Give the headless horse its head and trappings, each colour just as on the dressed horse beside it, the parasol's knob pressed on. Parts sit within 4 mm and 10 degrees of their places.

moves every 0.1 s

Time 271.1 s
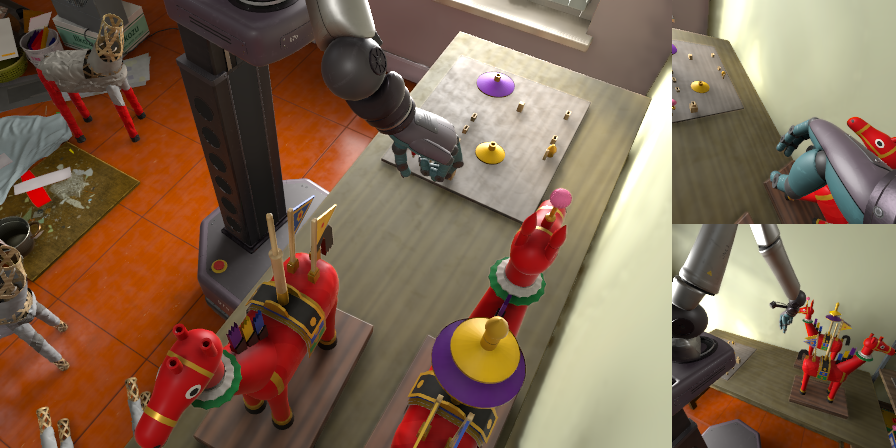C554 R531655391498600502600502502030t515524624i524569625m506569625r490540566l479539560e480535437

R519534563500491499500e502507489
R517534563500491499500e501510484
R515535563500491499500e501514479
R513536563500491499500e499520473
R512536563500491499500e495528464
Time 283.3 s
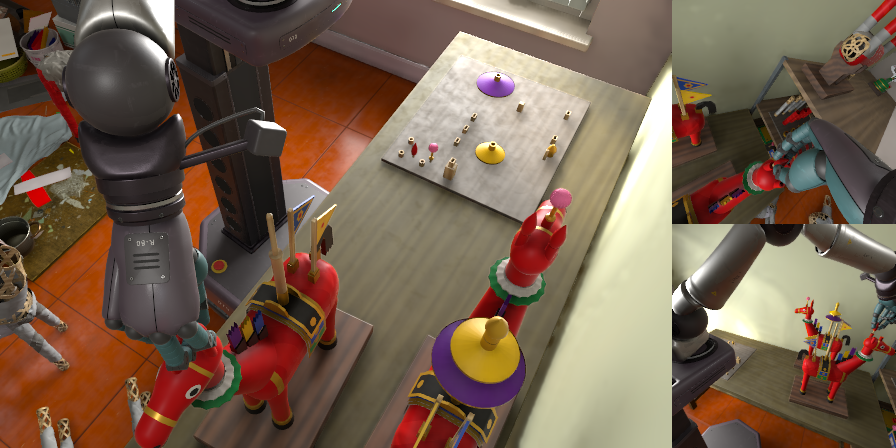C554 R466618309503600507505506400006t515535624i523554625m505557625r490543556l478542551e451549420

R500507502
R500507502
R500507502
R500507502
R500507502
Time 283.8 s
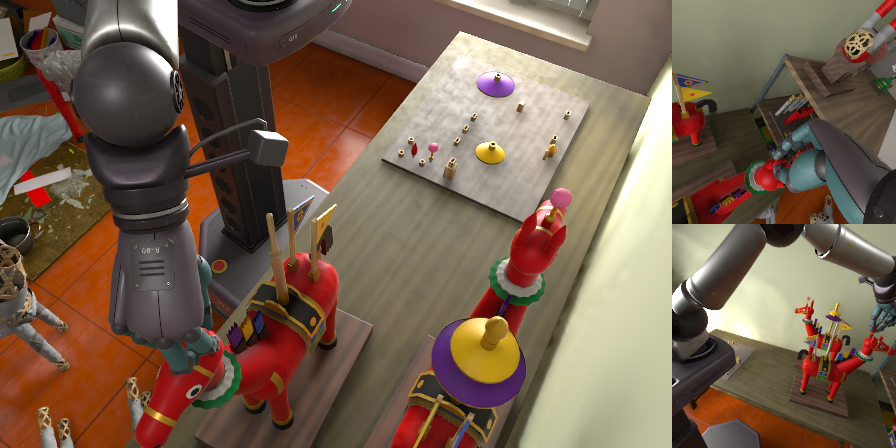C554 R466621309503600506505506400006t515535624i523554625m505557625r490543556l478542551e451549420

R500508502
R500506502
R500504502
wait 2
R500499501500500500500
hold
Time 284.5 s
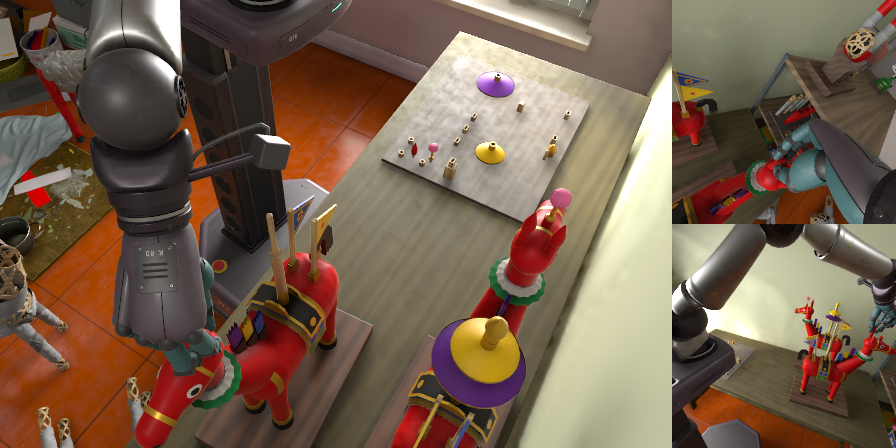C554 R467622310503600506505506400006t515535624i523553625m505557625r490543556l478542551e451549420

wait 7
Rt500505498i499497499m500497499
Rt500501500i500499500m500499500
Rt500498500i500502500m500502500
Rt500496500i500504500m500504500
Rt500490500i502515500m500512500r500499502l500499501
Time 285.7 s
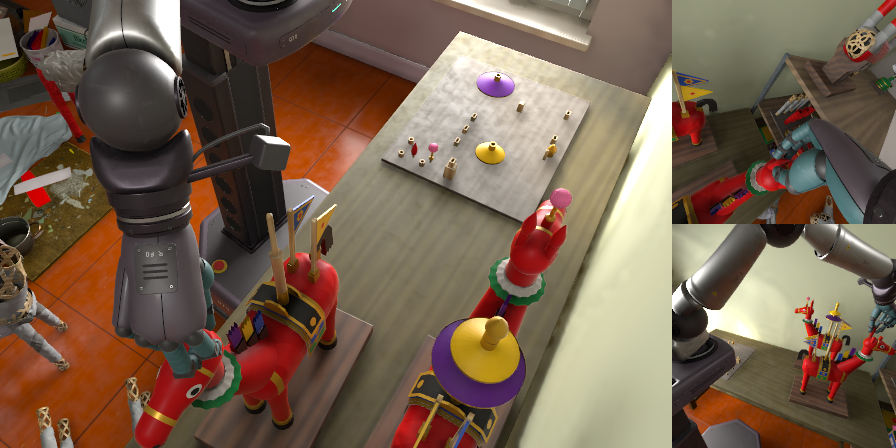C554 R467622309503600506505506400012t515531624i524556625m505560625r490543556l478542551e451549420

Rt500489500i500516500m500512500r500498506l501498505
R500498502t500495500i500511500m501508500r500499504l500499504
Ri499503500r501497504l501498504
Rr500499505l501499504
Rl501499504
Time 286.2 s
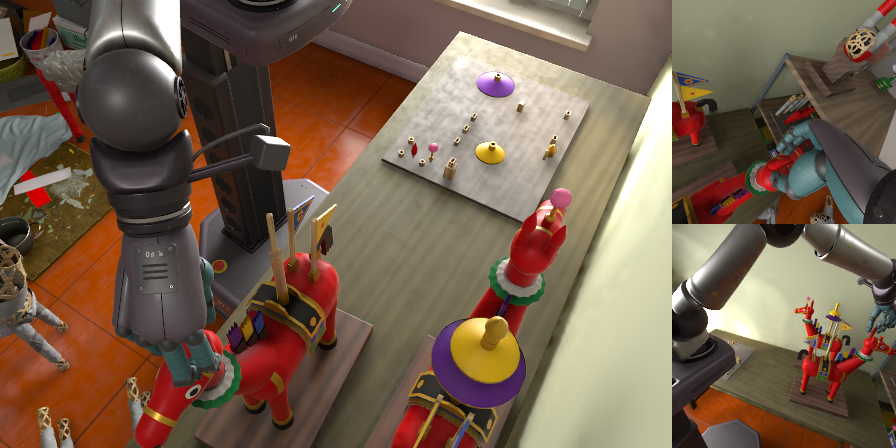C554 R467622309503600506505506400031t515524624i524569625m506570625r490540563l479539557e451549420

R499493502
R499483502r500500502
R500471503l500500501
R504460506500499500500
R514461516500495500500
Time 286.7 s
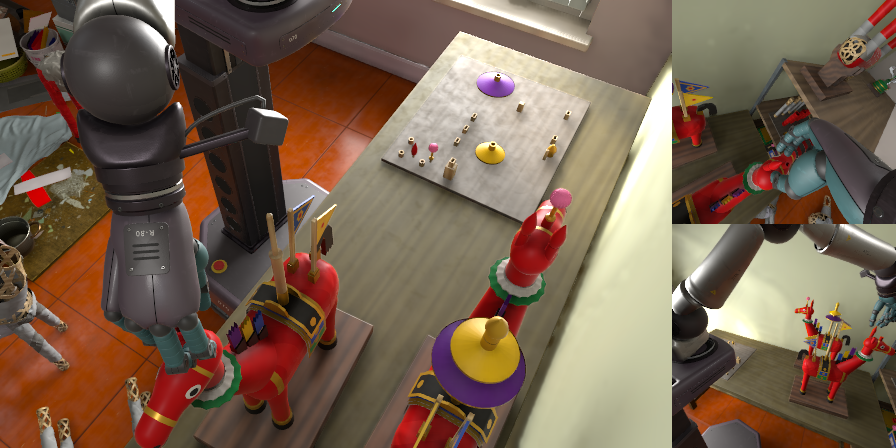C554 R467616310503600506505506400031t515524624i524569625m506570625r490540566l478539559e451548421

R529471530500490500500
R540487543500484500500
R546502552500479500500
R546513555499476500500
R544521555499474500500
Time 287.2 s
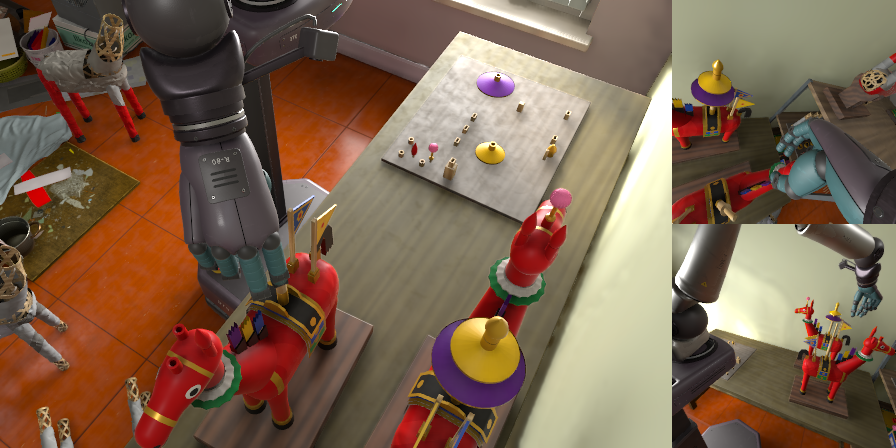C554 R483611327501600506530505405030t515524624i524569625m506570625r490540566l478539560e452539432

R542525555499474500500e487489521
R540527556500474500500e485493517
R539528556500474500500
R538530556500474500500
R537531556499474499500
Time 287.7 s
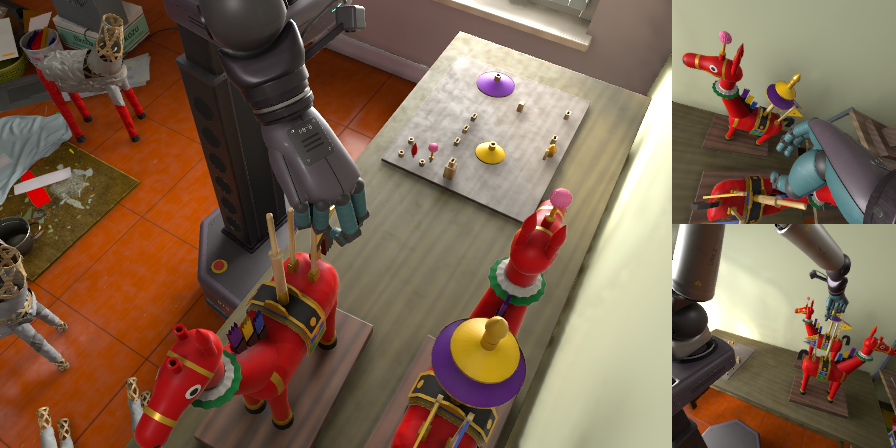C554 R498623348499600505561505421030t515524624i524569625m506570625r490540566l478539560e447535439

R535532556499474499500
R533533557500474499500
R532534557500473500500
R532535557500473500500
R530535557500474499500
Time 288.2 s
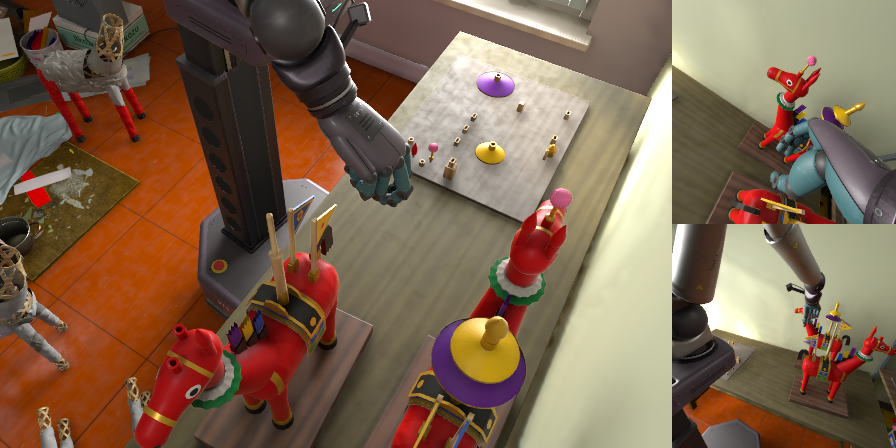C554 R510635368497600504583505445030t515524624i524569625m506570625r490540566l478539560e441537439

R530535558500474499500
R528536558500474499500
R527536558499474499500
R526537558499474499500
R525537559499474499500
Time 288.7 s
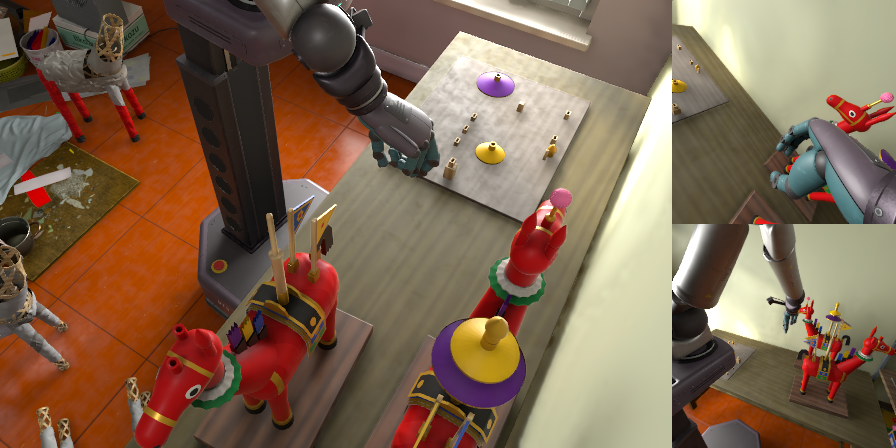C554 R522650390497600502597504478030t515524624i524569625m506570625r490540566l478539560e438543431

R524538559500473499500
R523538559500473499500
R522539558500474499500
R521539559500474499500
R520540559500474499500
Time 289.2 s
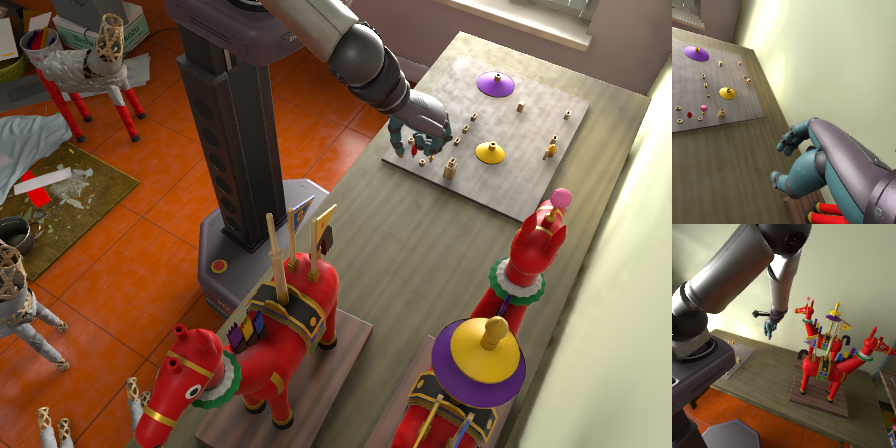C554 R532667416497600501598502518030t515524624i524569625m506570625r490540566l478539560e443553419

R519540559500474499500
R517541559500474499500
R516541559500474499500
R515542559500474499500
R514542559500474499500
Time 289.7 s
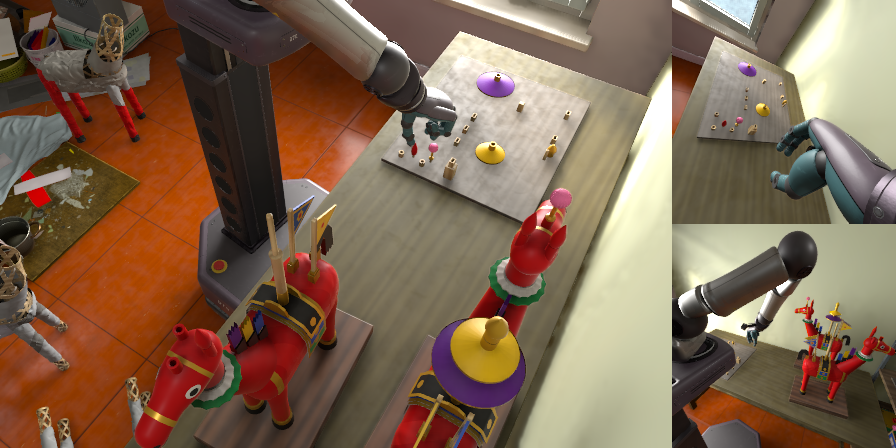C554 R539683438498600500586501551030t515524624i524569625m506570625r490540566l478539560e458565406

R512543558500474500500
R511544558500474499500
R510545557500474499500
R509546556500474499500
R507548555500473499500
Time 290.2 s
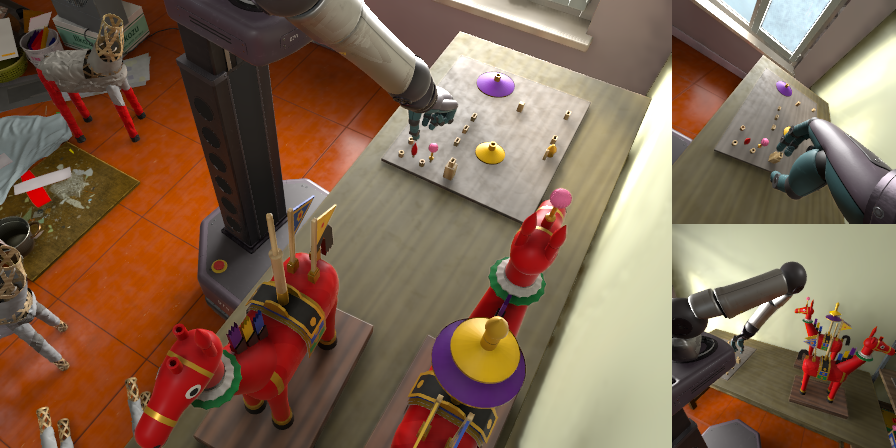C554 R544701461499600500562501578030t515524624i524569625m506570625r490540566l478539560e484580401

R506550552500475499500
R504553549500476499500
R503552541500481500500
R501548530500487500500
R500537519500493500500
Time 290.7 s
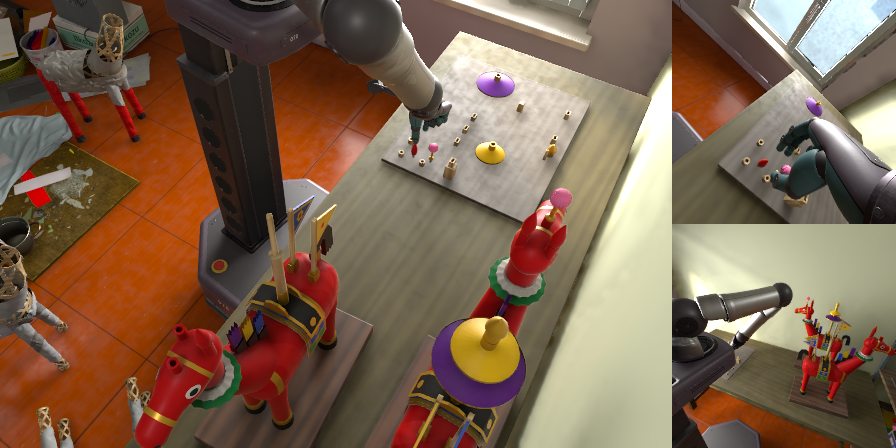C554 R546722477499600500539501592030t515524624i524569625m506570625r490540566l478539560e506600404

hold
R499510504
hold
hold
hold
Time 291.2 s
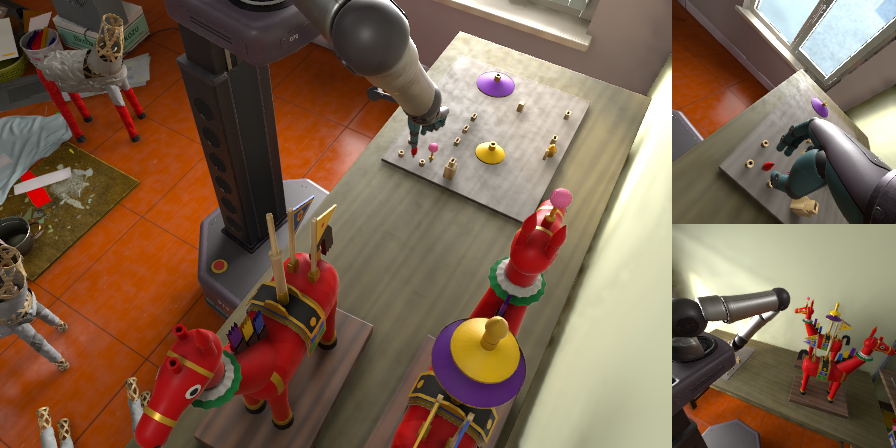C554 R546726479500600500537500593030t515524624i524569625m506570625r490540566l478539560e509606405

R498510499
R498520499
R497527499
R498526499
R498518499
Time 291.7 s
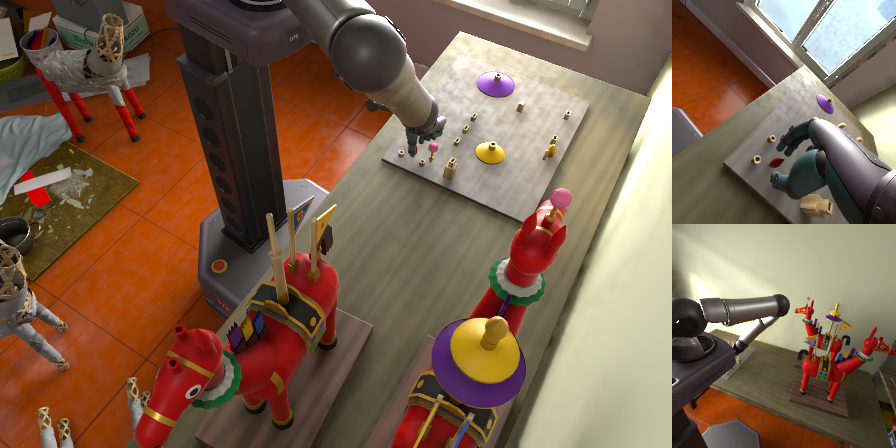C554 R545733479499600500537500593030t515524624i524569625m506570625r490540566l478539560e509612405

R499510500
hold
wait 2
R499499500
Rt500504500i500495500m500496500
hold
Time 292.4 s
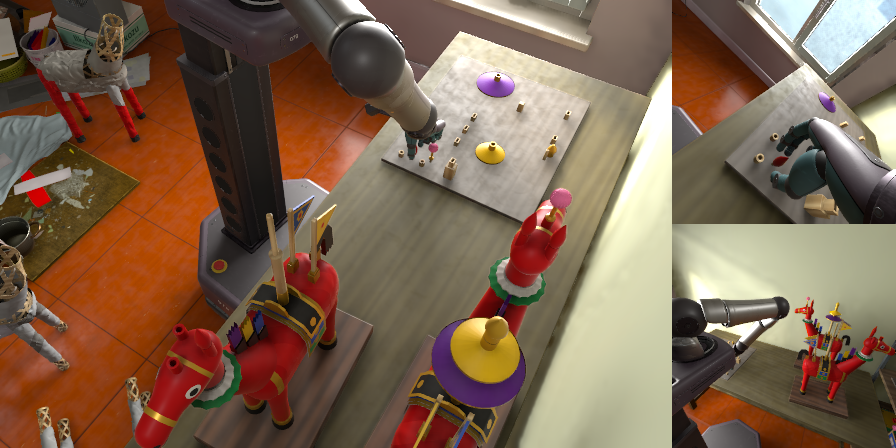C554 R545735478500600500537500593029t515525624i524568625m506569625r490540566l478539560e509615405

Rt500504500i500495500m500496500
Rt500504500i500495500m500496500
Ri500495500m500496500
Rt500503500i500494500m500496500
Rt500503500i500494500m500496500
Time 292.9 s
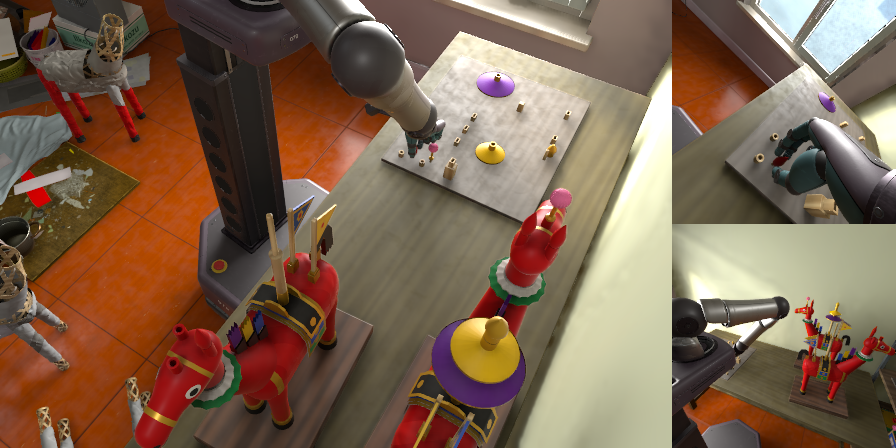C554 R545735478500600500537500593015t515531624i524559626m506562625r490540566l478539560e509615405

Rt500504500i500494500m500496500
Rt500504500i500494499m500496500
Rt500504500i500494499m500496500
Rt500502500i500499500m500499500
Rt501506498i499498499m500498499r500501499l500501499
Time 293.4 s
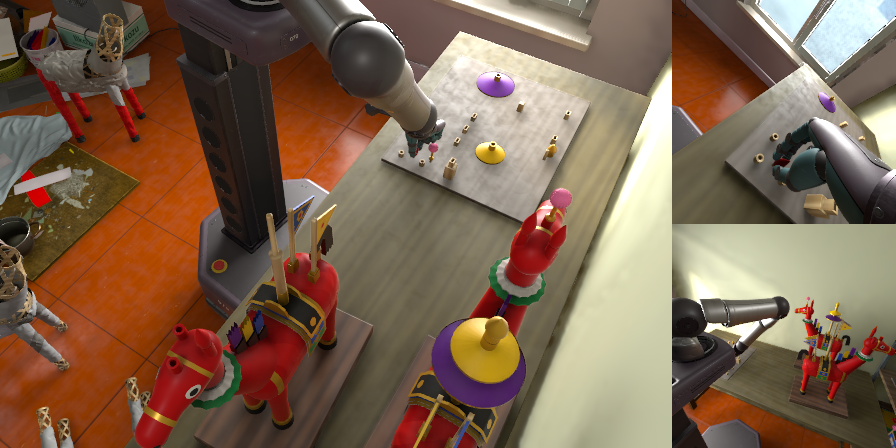C554 R545735478500600500537500593008t515533625i524553626m506558626r490540566l478539560e509615405

Rt501511496i498497498m500496497r500500497l501500497
Rt501511496i498496498l501501497
Ri499494498m499494497r500500497
Rr500500497l501501497
hold
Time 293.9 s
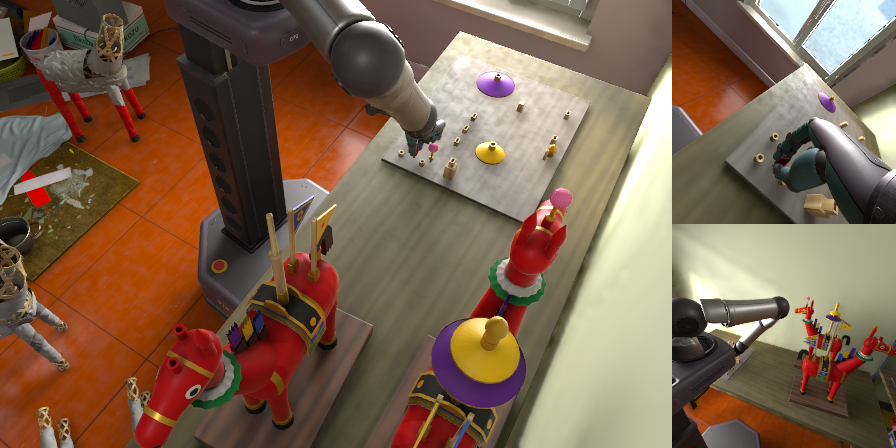C554 R545735478500600500537500593005t515536624i524552625m506559625r490540562l479540556e509615405

Ri499496499r500500497l500500498
Ri499497499m500493498r500501497l500500498
hold
R499498500r500501497l500501498
R499490500
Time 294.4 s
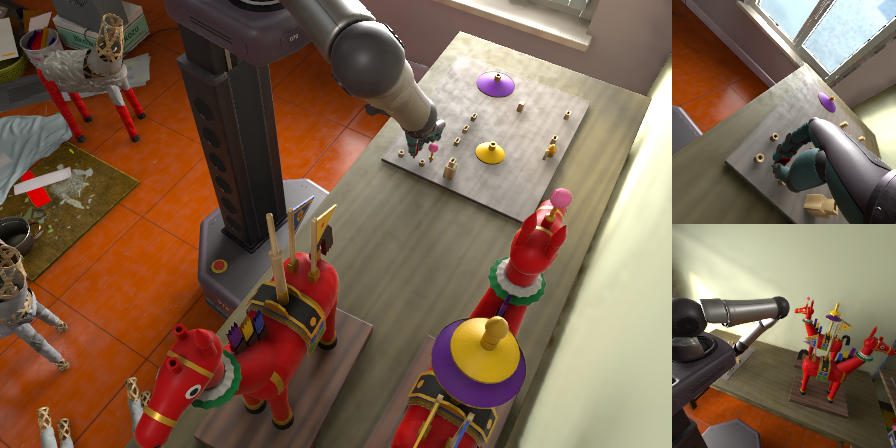C554 R545735478500600500537500593004t516536624i524551625m506558625r490541558l479540553e509615405

R499481500
R500474500m500493497r500501499l500501499
R499469500
R499461498500502500500
R499452494500505500500t499509498r499501499
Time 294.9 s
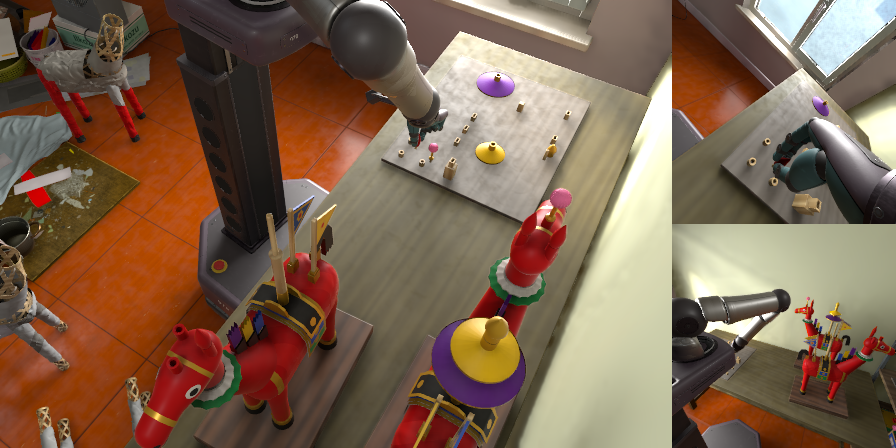C554 R545725478500600500538500593004t516536624i524551625m506558625r490542556l478542551e508605405

R498442487500512500500
R497436479500518500500
R495434471500523500500
R493437464500526500500
R491440459501528500500
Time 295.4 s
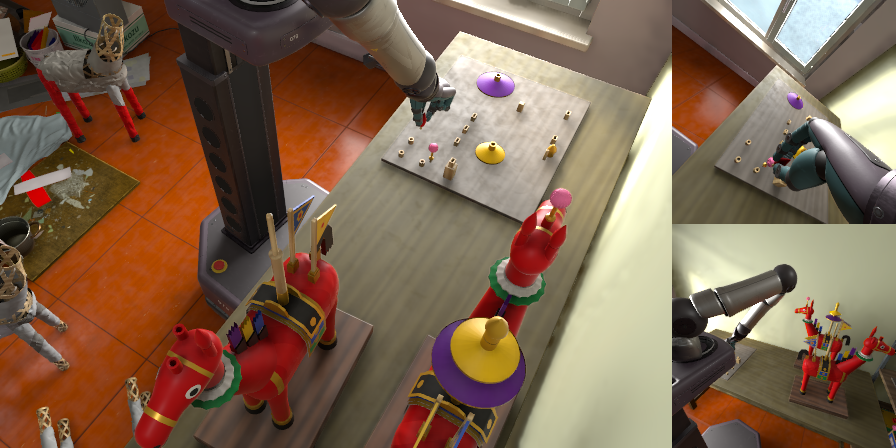C554 R545704471500600499555501584004t515536624i524551625m506558625r490543556l478542551e496581404

R490443454501528500500
R488446451500529500500
R487448448500528500500
R485451447500529500500
R485453445500528500500
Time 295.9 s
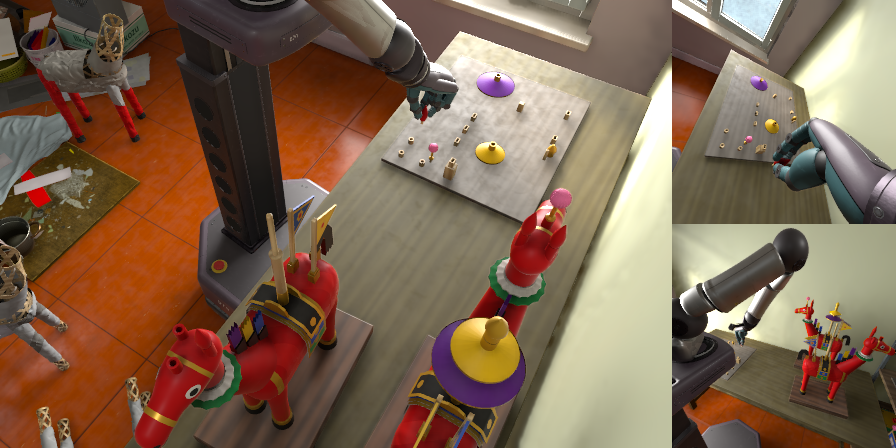C554 R540680451500600500585500553004t515536624i524551625m506558625r490543556l478542551e467561409

R483455444500528500500
R482456443500528500500
R480457443500529500500
R479458443499529500500
R478460443499528500500
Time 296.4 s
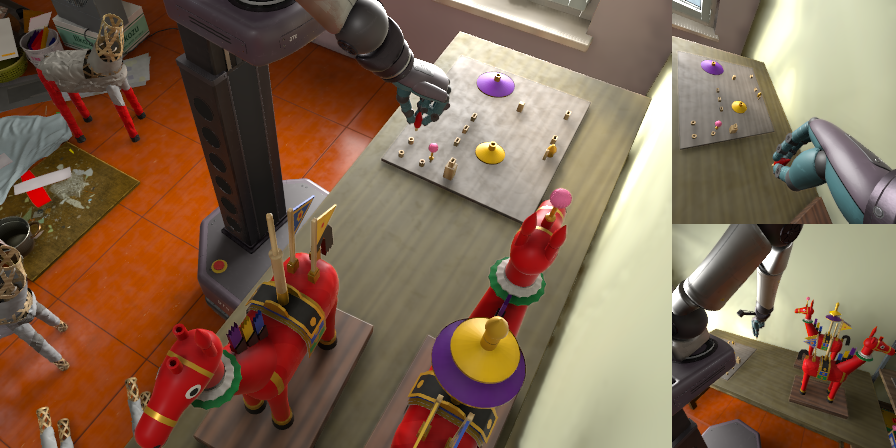C554 R533662428500600500599500517004t515536624i524551625m506558625r490543556l478542551e445548423

R477461442499528500500
R476462442500528500500t499510496i499498499m500492496
R475463442500528500500
R474463442500528500500
R473464442500528500500
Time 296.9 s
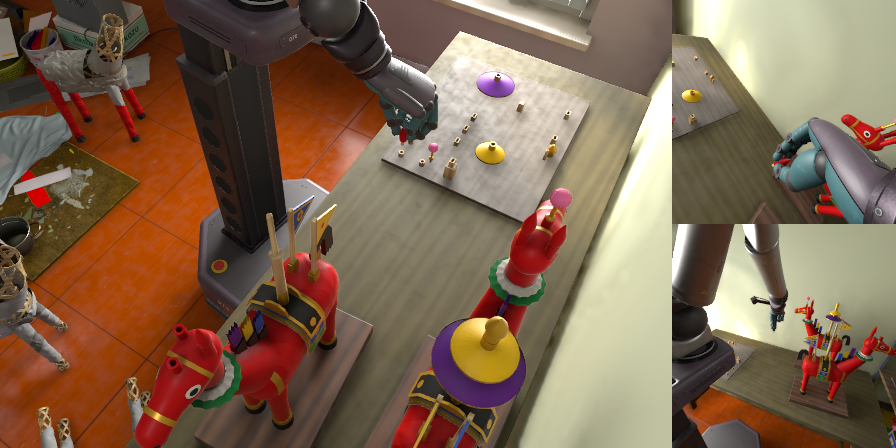C554 R524647405500600500598500478004t515536624i524551625m506558625r490543556l478542551e437539439

R471465442500528500500
R470466442499528501500
R469467442499528501500
R468467442499528501500
R467468443500528500500
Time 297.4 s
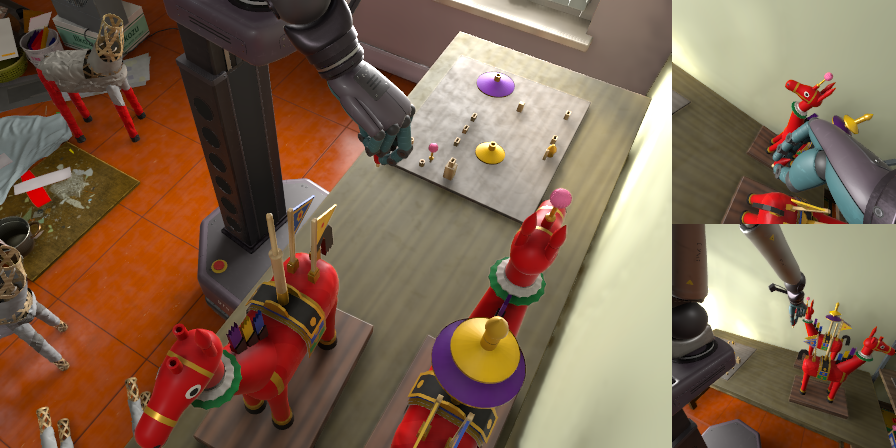C554 R512634382499600500582501443004t515536624i524551625m506558625r490543556l478542551e441532449

R465469443500529500500
R464470444499529500500
R463471444499528501500
R462471444499528501500
R460472444499528501500
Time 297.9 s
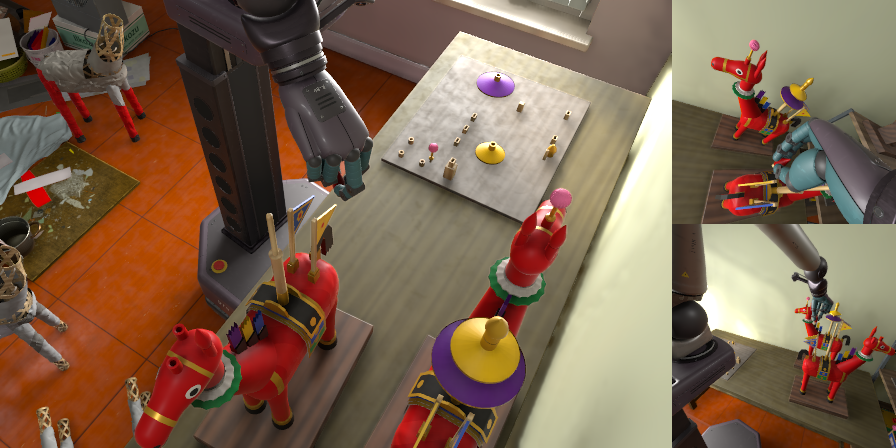C554 R498622359499600500554501416004t515536624i524551625m506558625r490543556l478542551e450529451

R459474444499528500500
R457475445499528500500
R456477446500529500500
R454479446500529501500e511511474
R453482447500529501500i500499500m500492496
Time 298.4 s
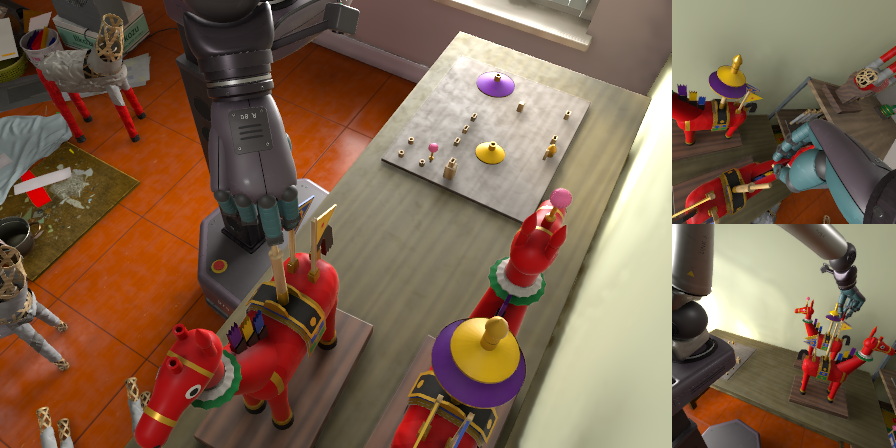C554 R483614339499600501522501402004t515536624i524551625m506558625r490543556l478542551e456531444

R451486448499528501500
R449494449499526501500
R450502452499523501500
R460513463500517501500
R472520475499511501500
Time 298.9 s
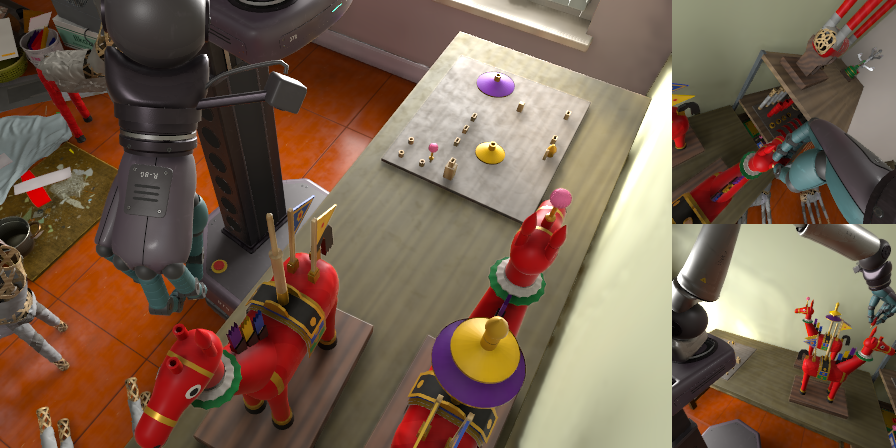C554 R463611316499600501484501401005t515536624i524552625m506558625r490543556l478542551e458539430

R484518488
Rt499506499i499499500m500494497
hold
hold
Rt499507498
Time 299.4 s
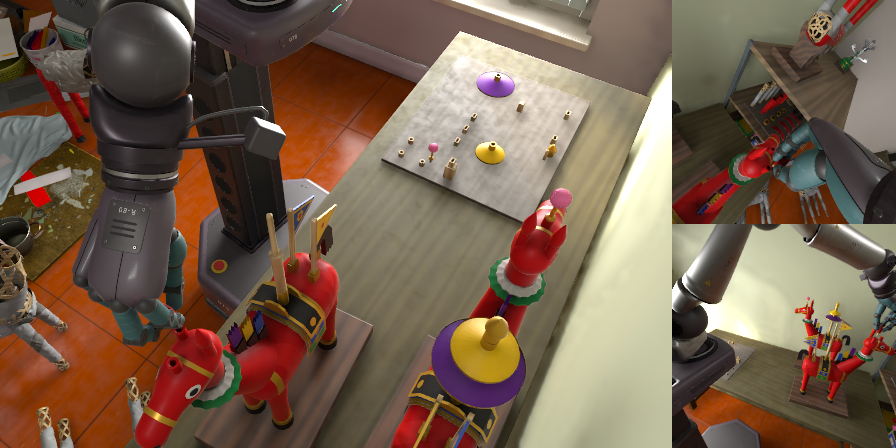C554 R459616313498600501479500402005t514535624i523551625m507558625r490543556l478542551e458542426

hold
hold
hold
R500498503t500508497m499493497
R501498504
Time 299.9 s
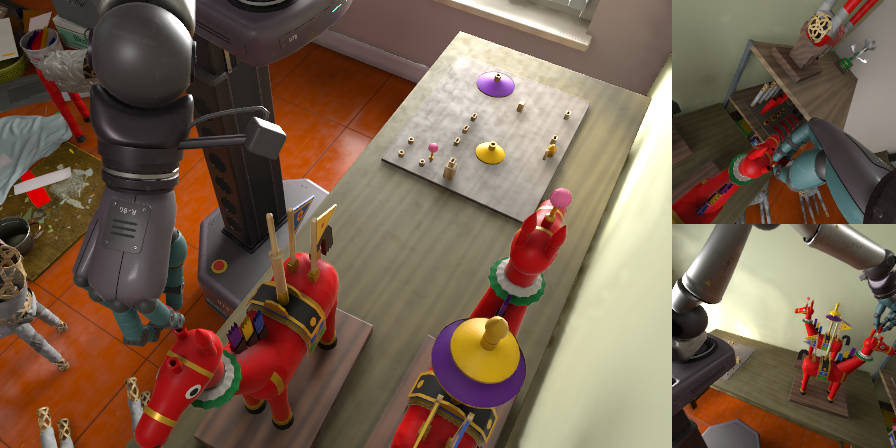C554 R459616313498600500479500402005t514535624i523551626m506558625r490543556l478542551e458542426

hold
Ri500499499
hold
Rt500509497
hold
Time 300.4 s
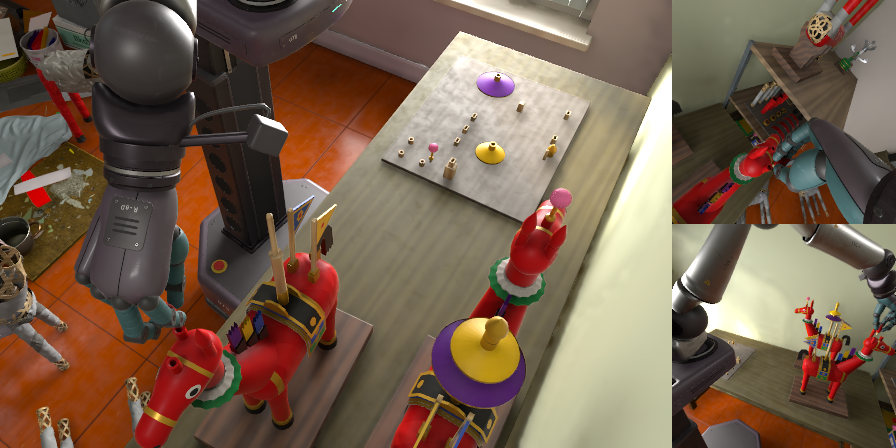C554 R459616313498600500479500402005t514536624i524552625m506559625r490543556l478542551e458542427

R499500501
R499502501501500499500
R499505501502500499500
R499506501
R500507501t500508498m500492496
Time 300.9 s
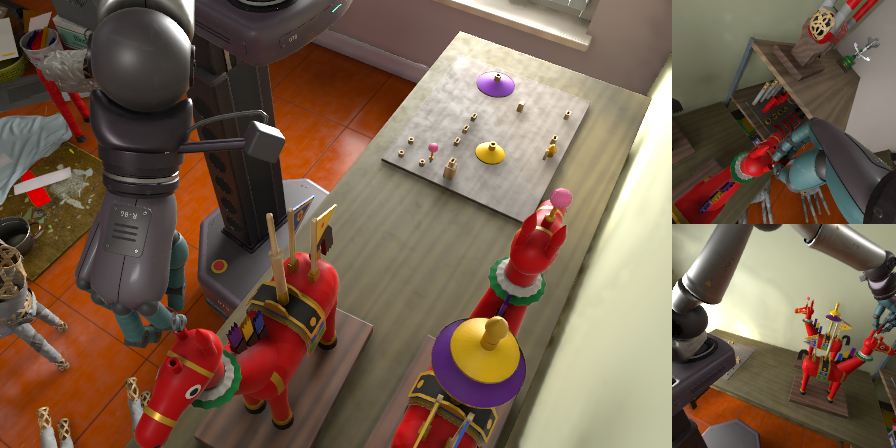C554 R459617313499600502479502402005t515536624i524552625m506559625r490543556l478542551e458542426

R500507501
R500507502
R500507502
R500507502
R500507502
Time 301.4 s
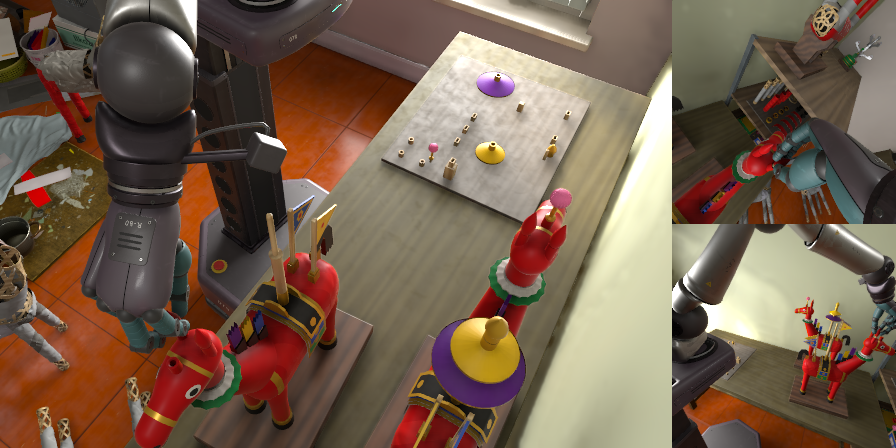C554 R459620313499600502479502402005t515535624i524552625m506558625r490543556l478542551e458543425

R500507502
R500507502
R500507502
R500505502
Rt500510497
